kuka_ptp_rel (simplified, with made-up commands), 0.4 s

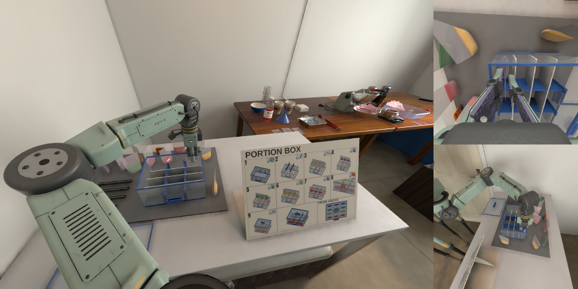R joints -39 109 87 96 -108 -92 43, 732 -92 103, 0 2 -100, -98 17 1, 8. Torso joints 619. Base. Camera 238 -30 543, 75 -27 -60, -34 -94 0

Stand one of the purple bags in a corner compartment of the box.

PTP_REL {A1 -0.33, A2 -0.45, A3 -0.44, A4 0.17, A5 -0.10, A6 0.59, A7 0.03}
GRIP(9.0)
